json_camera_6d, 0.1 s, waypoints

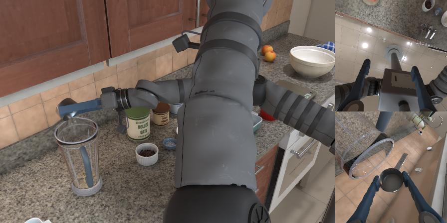R -305 -3 984, -97 20 12, -12 -3 -99, 66. L 106 33 602, 0 83 55, 59 -45 67, 124. Camera 1767, 0 -83 -55
{"right": {"position": [-0.305, -0.003, 0.984], "rotation": [0.190, 0.980, -0.056, -0.124, -0.032, -0.992], "gripper": 0.066}, "left": {"position": [0.106, 0.033, 0.602], "rotation": [-0.807, -0.325, 0.492, 0.590, -0.446, 0.673], "gripper": 0.124}}

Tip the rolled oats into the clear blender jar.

{"right": {"position": [-0.309, -0.009, 0.985], "rotation": [0.167, 0.943, -0.287, -0.186, -0.255, -0.949], "gripper": 0.053}, "left": {"position": [0.106, 0.033, 0.602], "rotation": [-0.807, -0.325, 0.492, 0.590, -0.446, 0.673], "gripper": 0.124}}
